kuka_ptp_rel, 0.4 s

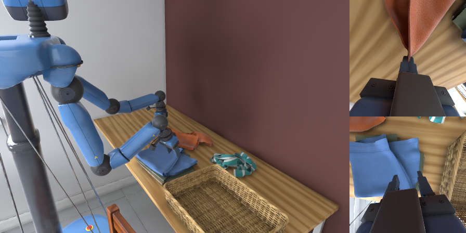R joints 6 7 119 11 -103 -22, 526 -224 144, 39 15 -91, 34 -94 0, 50. L joints -1 40 60 1 -98 -52, 663 202 81, 2 -1 -100, -80 -60 -1, 4. Torso joints 662. Base. Camera 12 -1162 805, 45 80 -39, 87 -49 0

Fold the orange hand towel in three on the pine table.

L: PTP_REL {A1 0.79, A2 -0.31, A3 0.70, A4 -0.23, A5 -1.02, A6 -2.40}
L: GRIP(2.3)
